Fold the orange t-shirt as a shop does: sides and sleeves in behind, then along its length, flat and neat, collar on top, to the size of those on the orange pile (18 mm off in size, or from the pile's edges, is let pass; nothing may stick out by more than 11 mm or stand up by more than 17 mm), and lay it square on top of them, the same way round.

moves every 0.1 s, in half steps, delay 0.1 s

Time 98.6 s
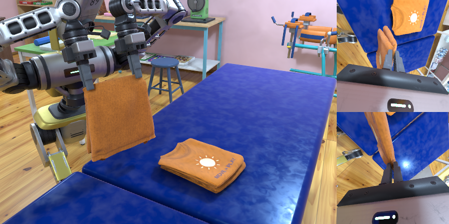C525 R438579456518595475554469422006e362548450 L471579479518595475554469422006e503537551

L500500500 B471502417
B471502418
B472502419
B473503421
B474502424
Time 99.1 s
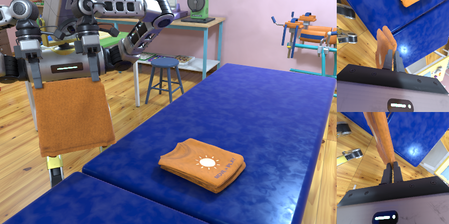C525 R400579463510595471528469409006e326548480 L439579475509595471528469409006e491537534

B476502429
B478501435
B480501441
B482501448
B485501455
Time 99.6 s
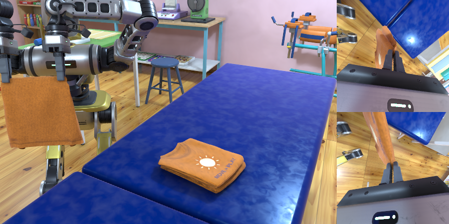C525 R374579476502595469506469405006e306548509 L414579478502595469506469405006e479537523

L503500500 B488500464
B491500473
R502500499 B494500483
L503500500 B497500492
B498500502
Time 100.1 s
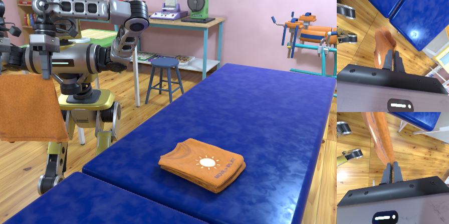C525 R365579482500595469498469405006e300548522 L406579481499595469497469405006e474538520

B496500511
B493500521
R501498502 L503498500500498500500 B490500530
R503498500 B486499539
B483499547
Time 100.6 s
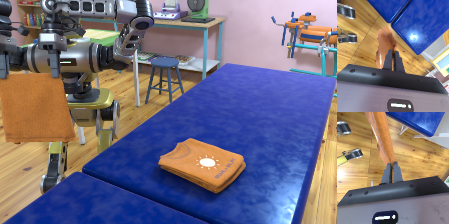C525 R374579484502595469506469405006e306547518 L415579487502595469506469405006e479538532

R501500502 B481499555
L501500502 B479499562
B477499568
B475498573
B474498577
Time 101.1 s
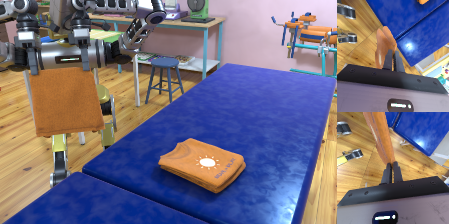C525 R397579495509595471528469409006e323547511 L436579507509595471528469409006e488538566

L500500500 B472498580
B472498582
R501498502 B472498583
B472498583
R500500500500498500506 B472498581
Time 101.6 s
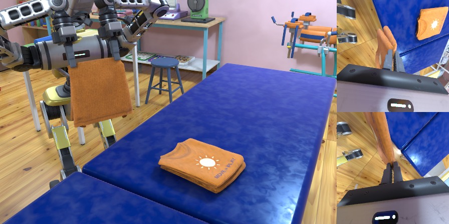C525 R422579516518595475554469422006e347547509 L456579539518595475554469422006e488538611

B473498578
B474498575
B476498570
B478499565
B481499558
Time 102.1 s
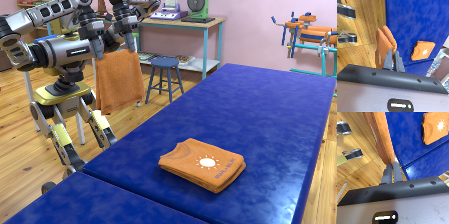C525 R438579540524595481573469440006e367547513 L464579571524595480573469439006e476538649

B483499551
R499500498 L499500498 B485499543
B488500534
R499500498 B492500525
B495500516
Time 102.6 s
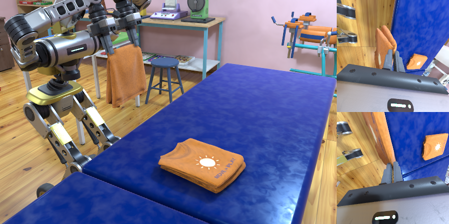C525 R444578555527595484582469451006e378548517 L465579589527595484581469451006e465538668

R500500497500502500500 L500500497
R499500498 B501500506
B504500513
B507500523
R501500502 L501500502 B510500532
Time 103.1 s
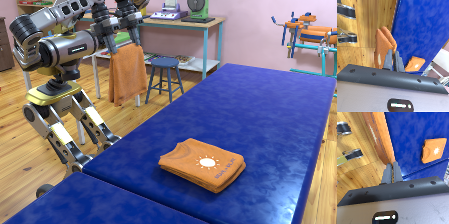C525 R448579557527595485583469454006e384548517 L467579593527595485584469455006e464538672

B513501542
R501500502500498500500 B515501551
B518501558
B520501564
L501500502 B521501570
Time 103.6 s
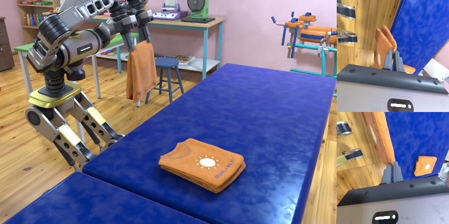C525 R468579570530595491591469472006e412548519 L480579609530595491591469472006e461538685

R501500502 B522502575
B524502578
B525502580
B525502582
B525502583
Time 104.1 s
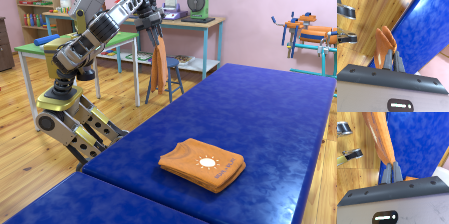C525 R492579596531595500595469499006e454548531 L492579637531595500595469499006e452538705

B525502582
B524501579
B523501575
B522501571
B520502566
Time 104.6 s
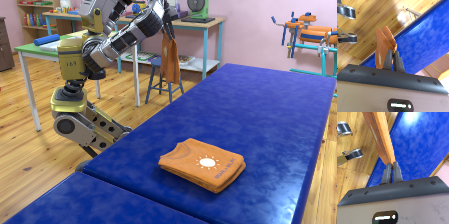C525 R507579628530595509591469526006e489547554 L496579667530595509591469526006e438538720

B518502559
B516501552
B513500544
R500500497 L500500497 B510500535
B508500525
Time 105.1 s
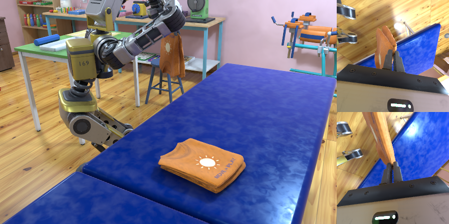C525 R512579650528595514585469543006e508548574 L494579686528595514585469543006e427538728

B505500516
R502500499 L502500499
B502500496
B504500486
R502500499 B508500476
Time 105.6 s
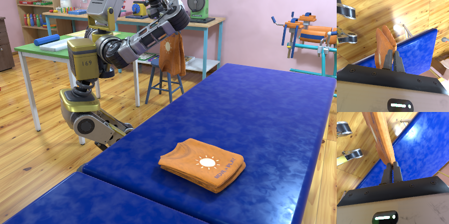C525 R514579651527595514584469544006e510548576 L495579688527595514585469543006e428538729

B511500467
R500500497 L502500499 B514499458
R502500499500502500500 B516499450
B518499442
R500500500 B520499435
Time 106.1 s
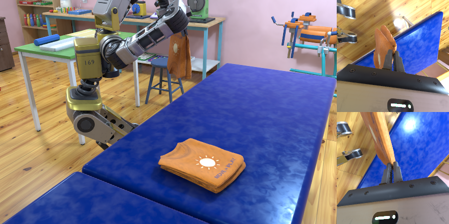C525 R523578637530595510591469528006e508548563 L511579676529595510591469529006e452538727

B522499429
R500500497 L500500497500502500500 B524498425
B525498421
B526498419
B526498417
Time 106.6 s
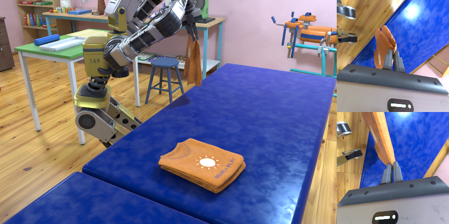C525 R534579609531595501595469502006e498548542 L533579650531595501595469502006e491538716

B526498418
B525498419
B524498422
B523498425
B522499430
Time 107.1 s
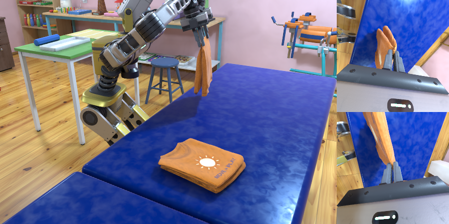C525 R537579578530595492591469474006e483548524 L548579617530595492592469474006e527538693

B520499436
B518499443
B516499451
B513500459
R501500502 L500500503 B510500468
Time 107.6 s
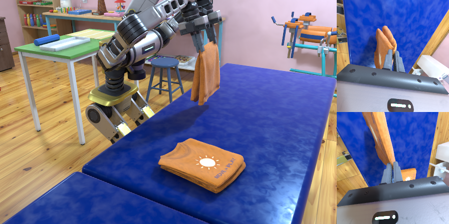C525 R533579557528595486584469456006e469548515 L552579593527595486584469456006e546538671

L500498503 B507500478
B504500488
R501500502 L501500502 B503500496
B507500500
L501500502 B512500500
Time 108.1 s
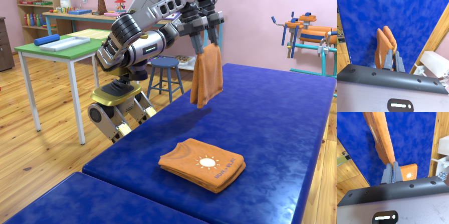C525 R533578552527595485582469453006e468548514 L553579588527595485582469453006e551538666

B510500500
R500500500
hold
hold
hold
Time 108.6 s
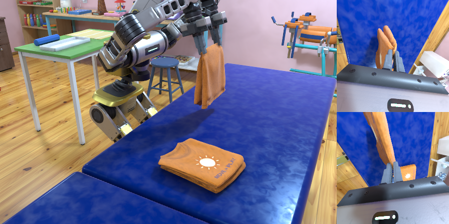C525 R535579551527595485582469453006e470548512 L555579586527595485582469453006e553538665

hold
hold
hold
hold
hold
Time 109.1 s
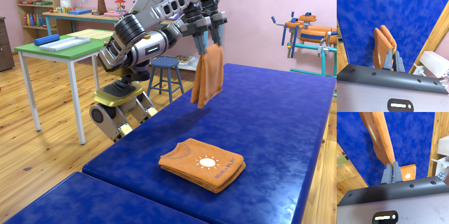C525 R535579551527595485582469453006e470548512 L555579586527595485582469452006e553538665

hold
hold
hold
hold
R502500499501496502500 L497500502501496502500
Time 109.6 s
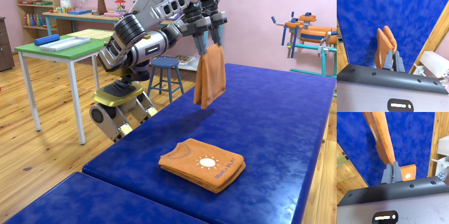C525 R535579551527595485582469453006e470548512 L555579586527595485582469452006e553538665

R506502498502490503500 L495500503501490502500
R509502496502486503500 L493502505502486503500
R511502495501484504500 L489502505503484505500
R512502496502480506500 L486502508502480506500
R515504497503476508500 L484504509503476508500
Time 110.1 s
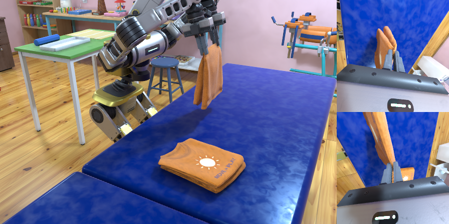C525 R537579550525596490589473464006e471550512 L553579588525596490589473464006e552537664

R519504496503472508500 L481506508504472509500
R522506497501470509500 L480506507503468510500
R525506497501468509500 L476506507501466509500e488488494
R526506499501464512500 L476506507503466510500e488488494
R526508501500464510500 L475506506501464512500e490490493
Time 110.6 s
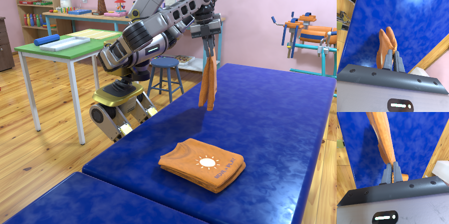C525 R543580549518598498598482491006e477553513 L547581590518598499598482490006e550534661

R527508503500464510500 L475506503500464510500
R525506504499464508500 L477506502499466508500
R525506507500464507500e523496523 L477508499499466508500
R526508509499466506500e520488525 L477508499499464508500
R526508509498466504500e523492525 L477506499499466506500
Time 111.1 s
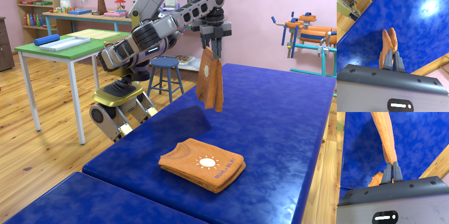C525 R550583550510599503597490523006e485553519 L541583590510599502597490523006e548532660

R525508511498466504500 L478506496499466506500
R524508513498466504500 L479508495499466506500
R522508514496466505500 L481508494496466505500
R522508517496468505500 L481508494496468505500e488490496
R523508518498468504500 L483508493498468504500
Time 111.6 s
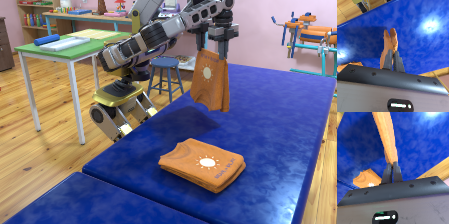C525 R557585554504600503585495552006e492554526 L535585589504600503585495552006e545530659

R522508517498468504500e521498529 L483508490498468504500
R520510518497468502500e518490532 L485510489498468504500
R519510521497468502500e516494530 L487510489497468502500
R518508522497470502500 L487508489497470502500
R517508520498472501500 L489508491497472502500e501500494
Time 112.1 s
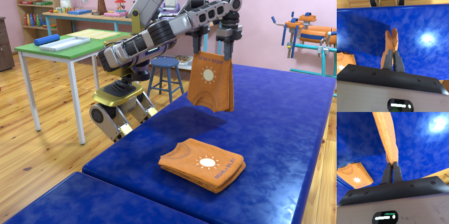C525 R562587559501600501567499574006e497554534 L532587586501600501567498574006e543528656

R513508518498474501500 L491508491498474501500e510510493
R512506516498478501500 L494508492498478501500
R508506514500482500500 L495506493498482501500
R506504513500486500500 L497504495500486500500
R506504508500488500500 L497504495500488500500
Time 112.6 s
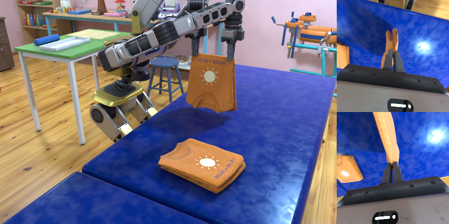C525 R565589563500600500551500586006e500555538 L530589584500600500551500586006e543529655

R505504507500490500500 L497502495500492500500
L499502498500496500500
hold
L500500500
hold
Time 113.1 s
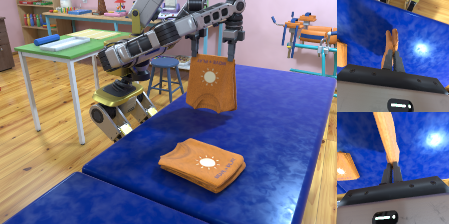C525 R565589564500600500548500588006e501556539 L530589584500600500548500588006e543529654

hold
hold
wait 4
R503504505 L502504506
R505508511 L504508509
R507514517 L509512516
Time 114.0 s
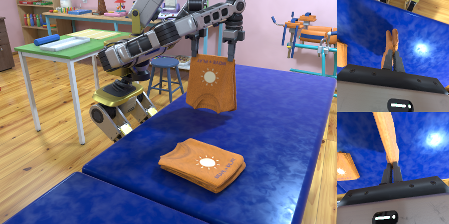C525 R566590565500600501548500588006e502556540 L530590584500600500548500588006e543529655

R509516520 L511516519
R512518521 L512518524
R512518524 L512518524
R512516524 L512516524
R512514524 L512514524
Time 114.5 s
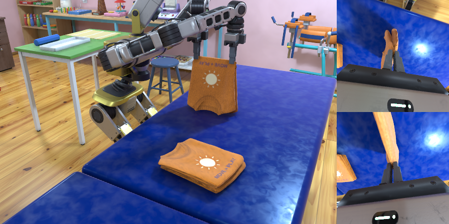C525 R569594570500600500548500588006e504558544 L533594590500600500548500588006e546531661

R513512525 L512512524e503502525
R513510525 L513512525
R511510522 L511510522
R510510517 L508510519
R507512510 L505510511
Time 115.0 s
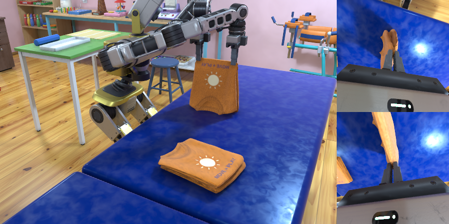C525 R572598576500600500548500588006e507560550 L536598596500600500548500588006e548532666

R502512503 L502510503
R497512495 L497512495
R495512489 L493514490
R494514487 L494514487
R492516486 L494514487
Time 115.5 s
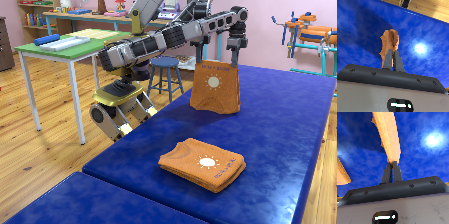C525 R572601576500600500548500588006e507561547 L536601595500600500548500588006e549533665

R491516484 L492516486
R491516484 L490516483
R491516484 L492516481
R492516481 L492516481
R493512483 L491512484
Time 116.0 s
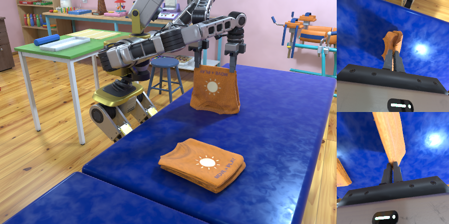C525 R569605572500600500548500588006e505563540 L533605591500600501548499588006e549533659

R494508487 L494508487
R497504495 L497504495
hold
hold
hold
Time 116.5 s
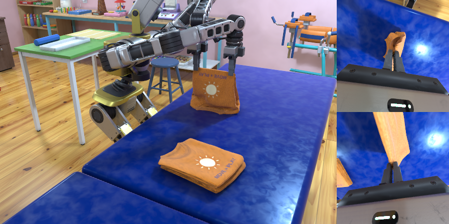C525 R568607570500600500548500588006e504564538 L532607589500600500548500588006e549533657

L500500500
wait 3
R503496505 L503496505
R505492511 L505492511e496494515
R508488519 L508488519
R512484524 L512484524
R513482525 L513482525
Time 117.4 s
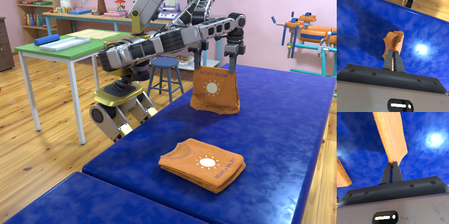C525 R570604573500600500548500588006e506563543 L534604593500600500548500588006e549533661

R512482524 L512482524
R509484520 L509484520
R509484516 L509484516
R506484513 L506482513
R504482509 L504482509
